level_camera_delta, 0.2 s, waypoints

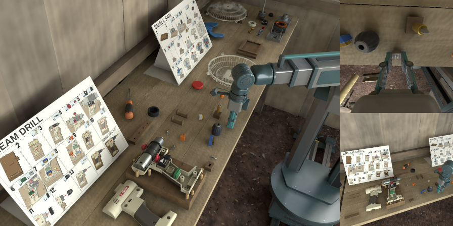R 294 893 942, 0 100 0, 40 0 92, 21. Base. Camera 920, 3 67 74, 100 -5 0

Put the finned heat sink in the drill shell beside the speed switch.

R500500500500500500479 B500500500
